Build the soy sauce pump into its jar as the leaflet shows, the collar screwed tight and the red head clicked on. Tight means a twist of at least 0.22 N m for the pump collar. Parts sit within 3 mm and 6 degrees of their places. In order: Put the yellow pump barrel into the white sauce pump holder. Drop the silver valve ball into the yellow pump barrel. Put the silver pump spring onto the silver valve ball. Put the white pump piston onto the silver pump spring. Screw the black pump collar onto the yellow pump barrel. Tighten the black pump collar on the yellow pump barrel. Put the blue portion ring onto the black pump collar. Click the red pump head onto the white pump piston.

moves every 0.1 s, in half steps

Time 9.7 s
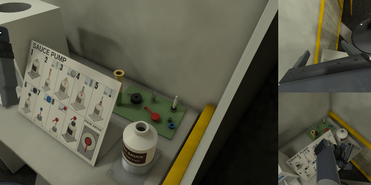C541 R445563307520574436409539516110e369472315

hold
B501496500
B503487500
B506473500
B509461499
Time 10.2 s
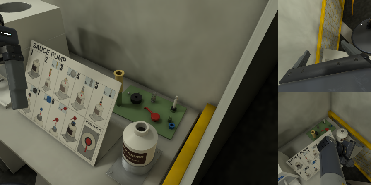C541 R452563304521574436409539516110e374472313

B511450499
B512444499
B513440499
B514439499
B514441499
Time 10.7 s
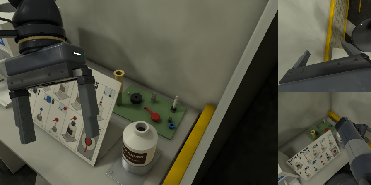C541 R482563292520574436409539516110e403472301

B512448499
B509456500
B507468500
B505480500
hold
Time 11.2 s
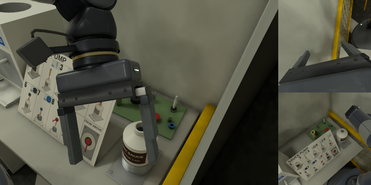C541 R500563285520574436409539517110e423472294

hold
hold
hold
hold
hold
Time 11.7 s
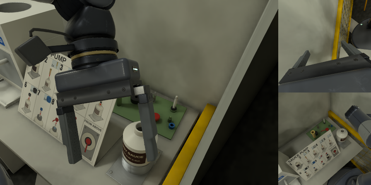C541 R499563286520574436409539516110e423472294

R498502517500492504460
R498504539500480509460
R498508571499464511460
R497512597499450511463
R497514615499442511500
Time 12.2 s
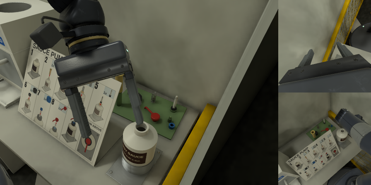C541 R498565303533575443406532487077e422472296

R496516622498440513500
R495516623496440512500
R494514625495442509500
R493512627495442509500
R494512625494444508500
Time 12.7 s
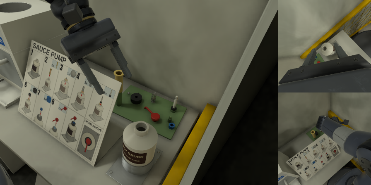C541 R496568337552577462424522439062e423473304

R494516625492446507500
R492518626492448507500
R490524625492450507500
R488528620492454507500
R487538617493456505500
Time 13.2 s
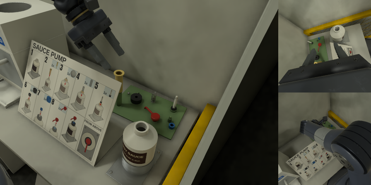C541 R493575370560578482458511410062e426478318

R485546613491458504500
R480556609491462504500
R479564602491466504500
R480564587492472503500
R480562573492476503500
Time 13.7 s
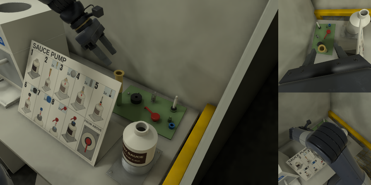C541 R487591397561579494488501401062e428489338

R484546548495484502500
R490530529500490500500
R495512513
hold
R501498498500500500500
hold
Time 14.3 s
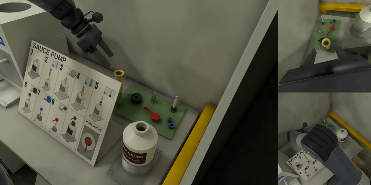C541 R485597403562579496494500400062e429494345

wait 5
R501498494
hold
hold
hold
R512512495500500500491
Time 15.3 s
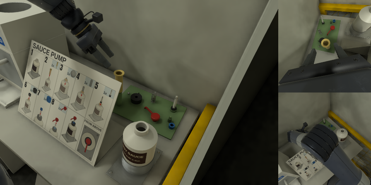C541 R486597403562579496494500400062e429494344

R522528491
R534540491502500501500
R537544490
R532538494
R522526496
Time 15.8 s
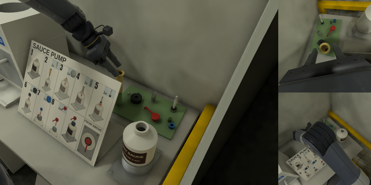C541 R494607401561579497494500400053e435499348

R511512497
hold
hold
R499498497500500500485
hold
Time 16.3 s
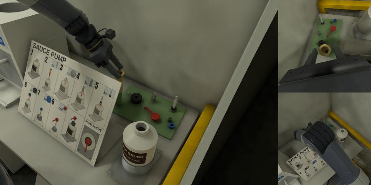C541 R495608401561579497494500400052e436500349

hold
hold
R501498498502500501496
hold
hold
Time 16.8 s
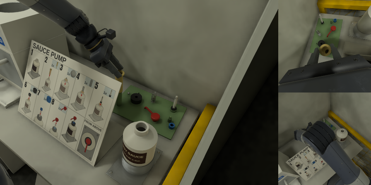C541 R495608401561579497494501400040e436500348

hold
R499484497
R499466497
R499444497
R501426498
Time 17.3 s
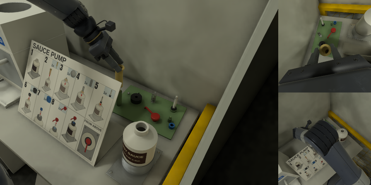C541 R495600401561579497494501400040e434497345

R499414497
R501412494
R510418476
R521424450
R534432421
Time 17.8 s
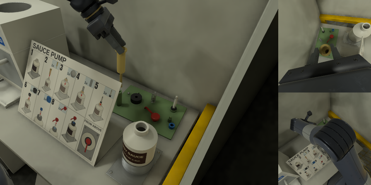C541 R498578394561579498494501400040e431486333

R545438399
R547442387
R540444383498502499500
R520452387
R502462395
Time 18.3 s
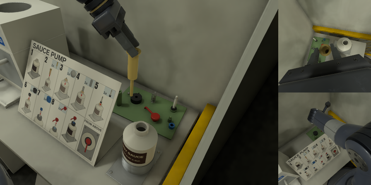C541 R508564365561579497494501400040e427476311

R491474421
R486486452
R490496479
hold
hold
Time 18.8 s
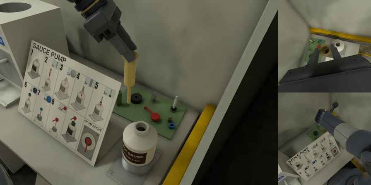C541 R506561356562579497494501400040e421473301

R498500499
R498500499
hold
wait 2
R506498488
R512500477
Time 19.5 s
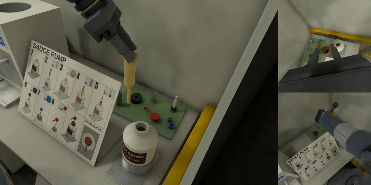C541 R506561355562579496493501400040e421473301

R517500466
R520500461
R519500458
R519500458
R522502457
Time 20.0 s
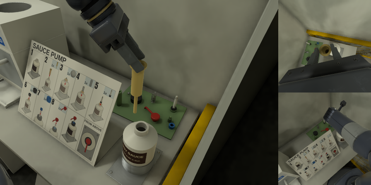C541 R511561345562579497494501400040e420472298

R521504459
R518506464
R515512472
R509532482
R504554493
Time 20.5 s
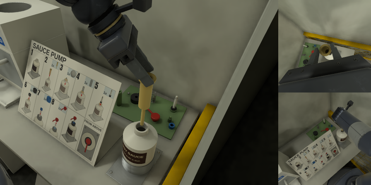C541 R516565337562579497493501400040e422472297

R500572500
R500576500
R500566500
R498552499
R498538499
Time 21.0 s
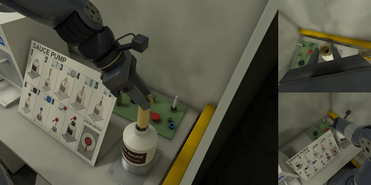C541 R516583337562579496493501400040e432475304

R498534499
R500544500
R503558499
R503564499
R500560500
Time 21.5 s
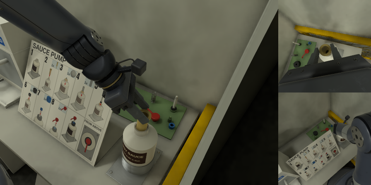C541 R516597336561579496493501400040e441480311

R500552500
R500536500
R500518500
hold
R502500501501500498500
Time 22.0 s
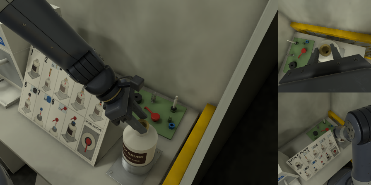C541 R516605336561579496493500400040e447484315

R502498501
hold
R502498501500500500514
hold
hold
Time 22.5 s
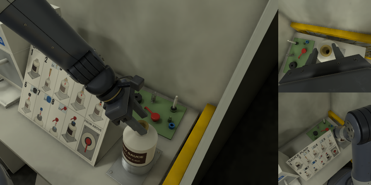C541 R516606336561579496493501400054e447484315

hold
hold
hold
R496490498
R493478501500498500475
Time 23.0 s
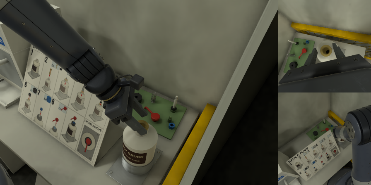C541 R515604336561579496493501400054e447484315

R490464511501498503500
R491454522501498507500
R495452540501498512500
R497458559501500516500
R500468588502504519500
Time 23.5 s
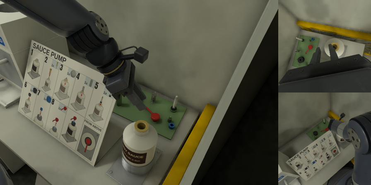C541 R514592348554584497494501400029e439480312

R501480608502508521500
R499500616502512519500
R498520618503516515500
R493540614503520511500
R490554607501520507500
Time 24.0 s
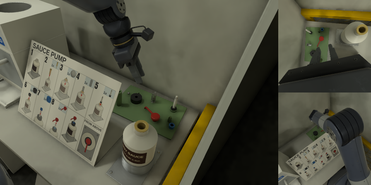C541 R513597379541591492480501402029e445490329

R485568600500518504500
R482576592502516501500
R479582584503514499500
R477586580503512499500
R476588578501510498500
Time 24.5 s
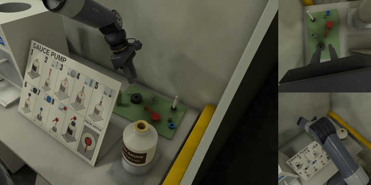C541 R507619403538592487466500406029e450511351

R475588575501508498500
R474586568500508500500
R477574558500508500500
R483554541501506498500
R489532526
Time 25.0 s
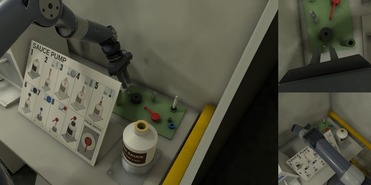C541 R502639419538591483460500409029e448536365

R495512511503502499500
hold
hold
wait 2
R505512496500500500493
R509526496
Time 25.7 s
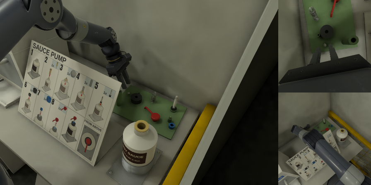C541 R501641419538591484459501409028e448539366

R514536494
R517538493
R514534491
R510524494
R505512496
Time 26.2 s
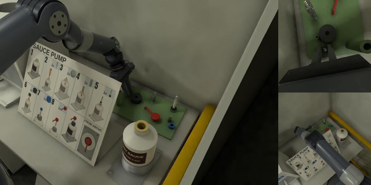C541 R505650418538591484459500409022e451546367

hold
hold
R501498498500500500488
hold
hold
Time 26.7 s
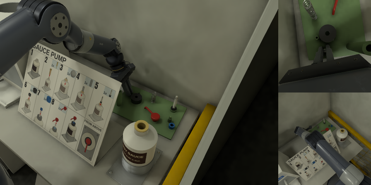C541 R505651418538591484459500409012e451547367

hold
R499498497500500500497
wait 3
R500484500
R501466498
R501446489
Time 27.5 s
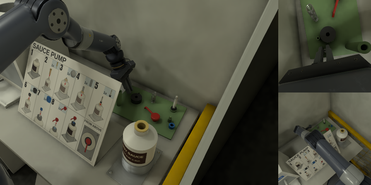C541 R505644417538591483459500409012e451541366

R505430478500498500500
R512410459
R516398438500498500500
R518398426499496502500
R520404418499496502500
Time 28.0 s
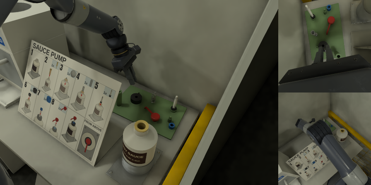C541 R510619401538591485462501408012e451514353

R520408413500496500500
R517412410500494500500
R516416403500492500500
R516424398499490502500
R514436395497486501500
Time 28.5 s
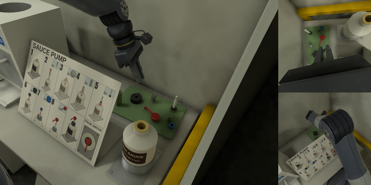C541 R514599378539591488469501405012e448496336

R510448388498484499500
R507466382500482500500
R505484377500480500500
R502506377500480500500
R500524386500480500500
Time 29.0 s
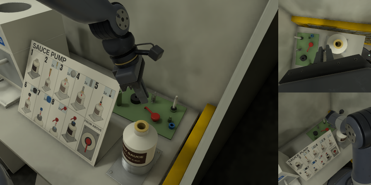C541 R516595347541591496487502401012e443482314

R501538411500486500500
R500544444498492499500
R500540473497496501500
R500530491
R500516500500500500500
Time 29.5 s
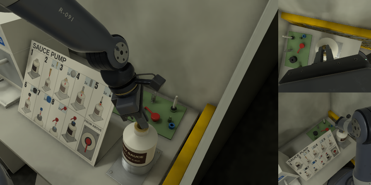C541 R516604336541591498493501400012e448483311

hold
hold
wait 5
R500500500500500500513
hold
hold
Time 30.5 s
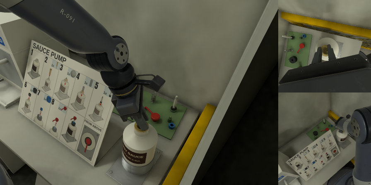C541 R517605336541591498493501400024e448483311

hold
hold
hold
hold
hold
R498492499
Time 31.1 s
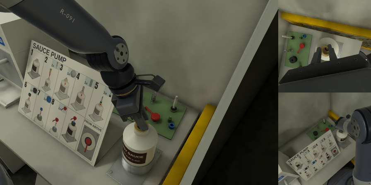C541 R517605336541591498493501400025e448483311

R497484501500500500515
R509478514
R526478529501502503500
R546490555
R561506578499498502500
